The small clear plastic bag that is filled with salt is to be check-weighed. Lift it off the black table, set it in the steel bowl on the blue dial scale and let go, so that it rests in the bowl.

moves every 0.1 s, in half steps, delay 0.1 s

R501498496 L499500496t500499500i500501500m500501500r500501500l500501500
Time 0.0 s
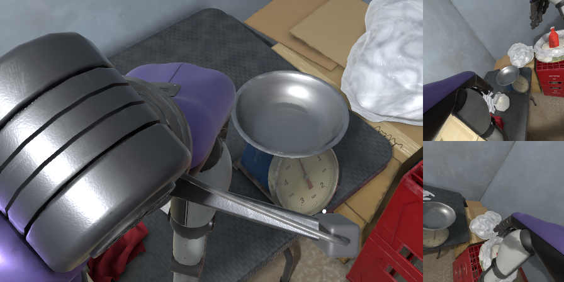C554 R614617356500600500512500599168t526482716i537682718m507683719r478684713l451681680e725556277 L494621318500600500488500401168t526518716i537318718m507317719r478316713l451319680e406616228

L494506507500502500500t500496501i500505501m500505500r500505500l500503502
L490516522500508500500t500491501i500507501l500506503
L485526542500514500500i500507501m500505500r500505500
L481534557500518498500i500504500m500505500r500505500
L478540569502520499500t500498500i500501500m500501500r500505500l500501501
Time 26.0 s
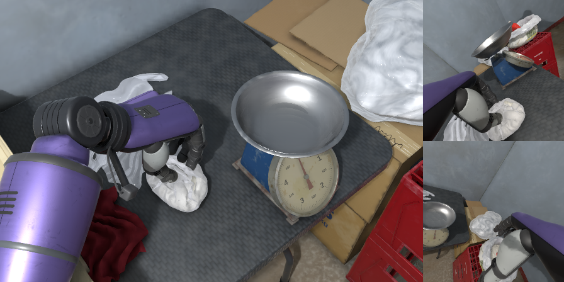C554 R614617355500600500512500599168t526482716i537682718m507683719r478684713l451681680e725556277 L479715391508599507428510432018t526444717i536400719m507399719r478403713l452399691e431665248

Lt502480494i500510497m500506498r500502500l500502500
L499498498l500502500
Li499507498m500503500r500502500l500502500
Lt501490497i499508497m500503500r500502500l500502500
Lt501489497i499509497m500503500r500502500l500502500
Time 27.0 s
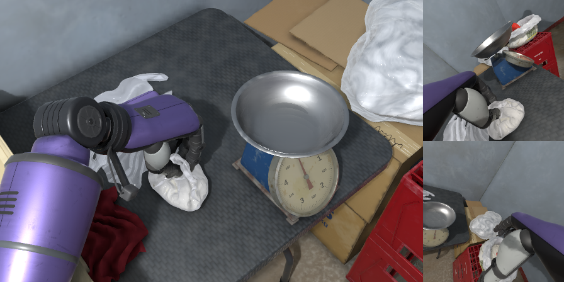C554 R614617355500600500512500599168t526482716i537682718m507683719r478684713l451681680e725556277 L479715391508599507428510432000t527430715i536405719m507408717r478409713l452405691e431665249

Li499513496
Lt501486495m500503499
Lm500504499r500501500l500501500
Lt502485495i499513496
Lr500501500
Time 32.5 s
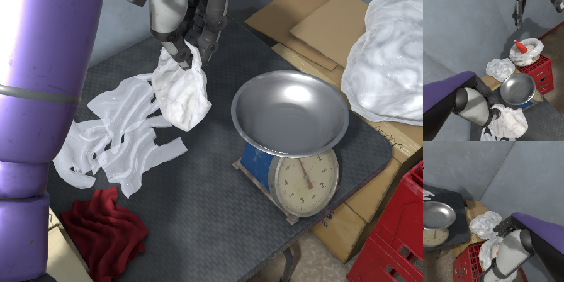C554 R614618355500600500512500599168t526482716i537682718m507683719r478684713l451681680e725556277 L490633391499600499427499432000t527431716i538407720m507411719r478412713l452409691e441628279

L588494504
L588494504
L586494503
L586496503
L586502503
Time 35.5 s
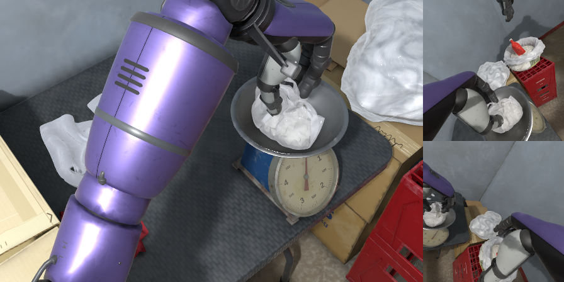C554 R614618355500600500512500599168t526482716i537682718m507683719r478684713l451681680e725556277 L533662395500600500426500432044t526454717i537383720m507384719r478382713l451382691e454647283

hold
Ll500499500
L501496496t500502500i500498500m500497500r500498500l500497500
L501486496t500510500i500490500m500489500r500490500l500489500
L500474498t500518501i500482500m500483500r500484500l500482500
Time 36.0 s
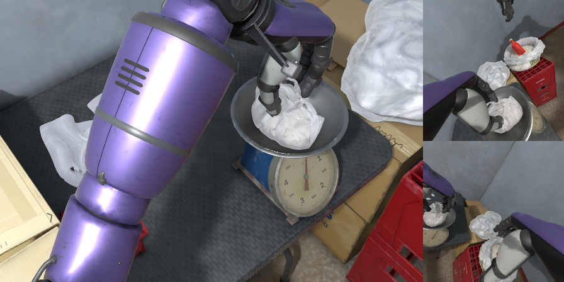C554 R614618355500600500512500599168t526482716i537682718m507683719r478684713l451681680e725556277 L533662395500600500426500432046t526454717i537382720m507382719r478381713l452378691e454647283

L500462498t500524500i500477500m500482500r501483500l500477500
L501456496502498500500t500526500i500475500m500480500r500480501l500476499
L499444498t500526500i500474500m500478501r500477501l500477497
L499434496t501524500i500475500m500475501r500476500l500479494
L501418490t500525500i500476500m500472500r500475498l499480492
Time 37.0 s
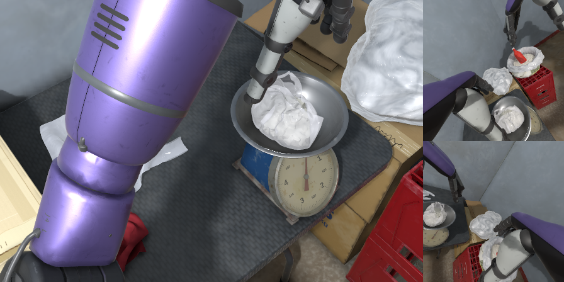C554 R614618355500600500512500599168t526482716i537682718m507683719r478684713l451681680e725556277 L532630384500600502427501431168t526518716i537320719m507317719r478319713l452323682e454634288

L499472440
L497480454494502500500
L499490471
L499496487
hold
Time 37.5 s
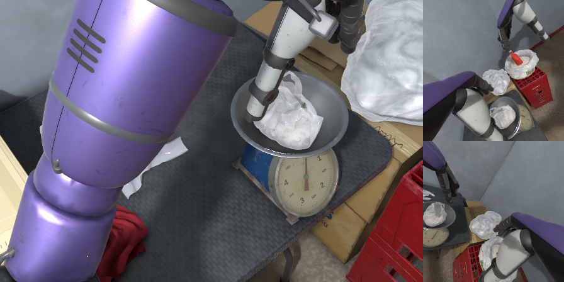C554 R614617355500600500512500599168t526482716i537682718m507683719r478684713l451681680e725556277 L532624372500600502427501431168t526519716i537320719m507317719r478316713l452323682e449633284

R500498498
hold
hold
L501496496
L501496496
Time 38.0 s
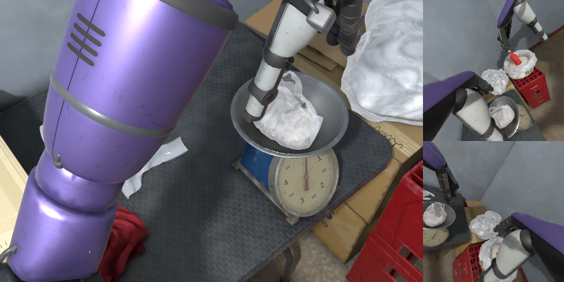C554 R615617356500600500512500599168t526482716i537682718m507683719r478684713l451681680e725556277 L532625372500600500427500432168t526519716i537320719m507317719r478316713l452323682e449632285

hold
hold
hold
hold
hold
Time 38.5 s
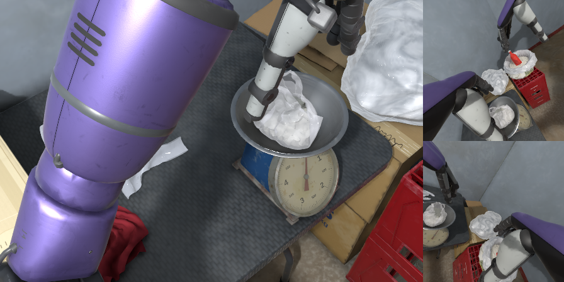C554 R615618356500600500512500599168t526482716i537682718m507683719r478684713l451681680e725557277 L532624372500600500427500432168t526519716i537320719m507317719r478316713l452323682e449632285

hold
hold
hold
hold
hold
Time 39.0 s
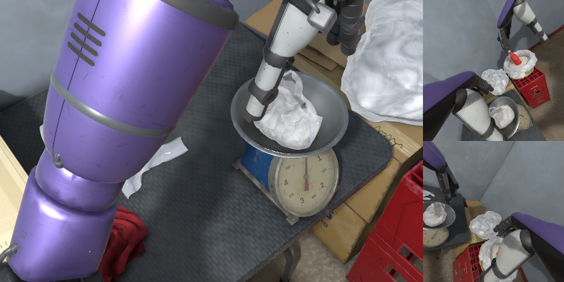C554 R615618356500600500512500599168t526482716i537682718m507683719r478684713l451681680e725556277 L532624372500600500427500432168t526519716i537320719m507317719r478316713l452323682e449632285

hold
hold
hold
hold
hold
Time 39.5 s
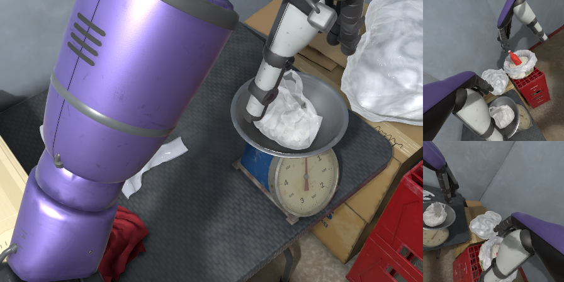C554 R615618356500600500512500599168t526482716i537682718m507683719r478684713l451681680e725556277 L532624372500600500427500432168t526519716i537320719m507317719r478316713l452323682e449632285

hold
hold
hold
hold
hold
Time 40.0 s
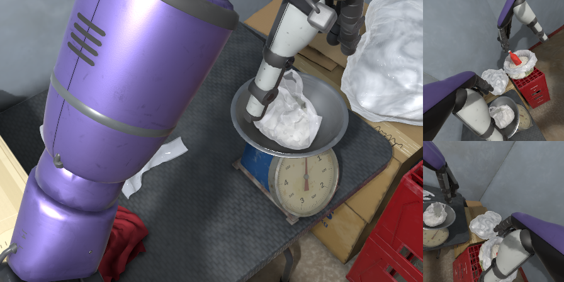C554 R615618356500600500512500599168t526482716i537682718m507683719r478684713l451681680e725556277 L532624372500600500427500432168t526519716i537320719m507317719r478316713l452323682e449632285

hold
hold
hold
hold
hold
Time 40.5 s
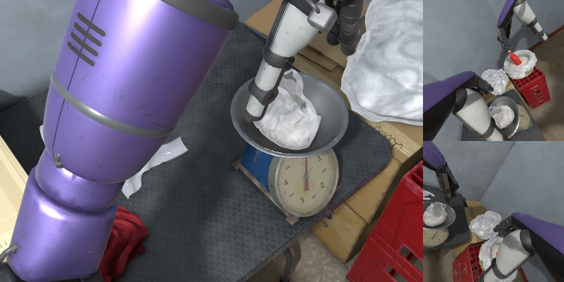C554 R615618356500600500512500599168t526482716i537682718m507683719r478684713l451681680e725556277 L532624372500600500427500432168t526519716i537320719m507317719r478316713l452323682e449632285

hold
hold
hold
hold
hold
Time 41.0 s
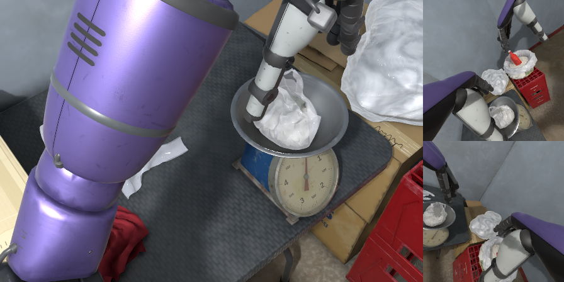C554 R615618356500600500512500599168t526482716i537682718m507683719r478684713l451681680e725556277 L532624372500600500427500432168t526519716i537320719m507317719r478316713l452323682e449632285

hold
hold
hold
hold
hold
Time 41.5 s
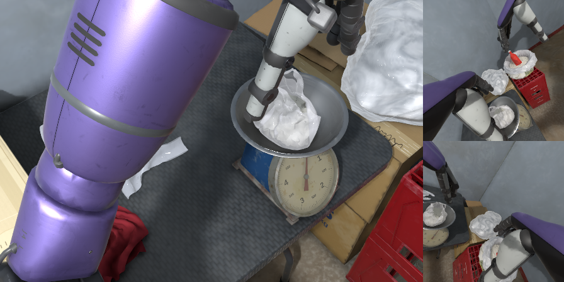C554 R615618356500600500512500599168t526482716i537682718m507683719r478684713l451681680e725556277 L532624372500600500427500432168t526519716i537320719m507317719r478316713l452323682e449632285

hold
hold
hold
hold
hold
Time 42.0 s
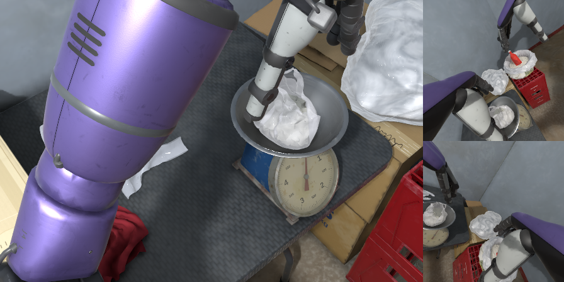C554 R615618356500600500512500599168t526482716i537682718m507683719r478684713l451681680e725556277 L532624372500600500427500432168t526519716i537320719m507317719r478316713l452323682e449632285

hold
hold
hold
hold
hold
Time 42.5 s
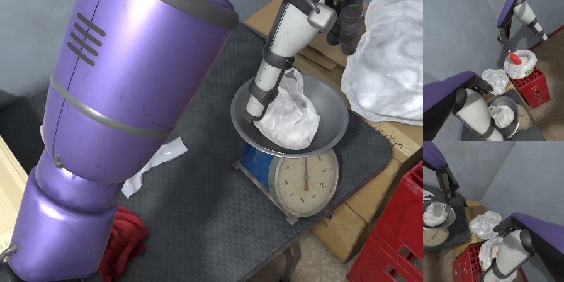C554 R615618356500600500512500599168t526482716i537682718m507683719r478684713l451681680e725556277 L532624372500600500427500432168t526519716i537320719m507317719r478316713l452323682e449632285

hold
hold
hold
hold
hold
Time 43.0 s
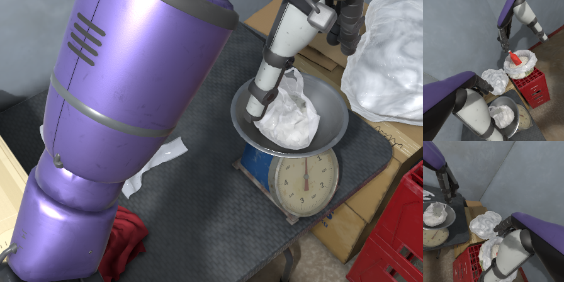C554 R615618356500600500512500599168t526482716i537682718m507683719r478684713l451681680e725556277 L532624372500600500427500432168t526519716i537320719m507317719r478316713l452323682e449632285

hold
hold
hold
hold
hold
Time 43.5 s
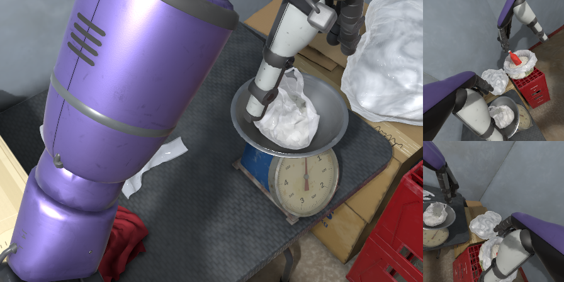C554 R615618356500600500512500599168t526482716i537682718m507683719r478684713l451681680e725556277 L532624372500600500427500432168t526519716i537320719m507317719r478316713l452323682e449632285

done
